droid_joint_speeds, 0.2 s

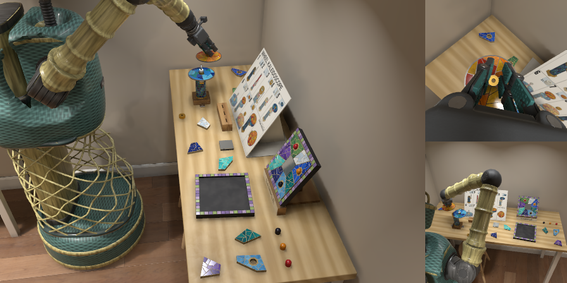R joints 138 9 55 115 -92 -35 -104, 667 193 1005, 49 33 -81, 54 -84 -1, 20. Torso joints 523. Camera 607 -1490 1808, 3 78 -62, 100 -4 0

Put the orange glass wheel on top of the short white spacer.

[0.29, 0.36, -0.05, 0.29, 0.14, -0.13, 0.04, 1.00, 0.003]
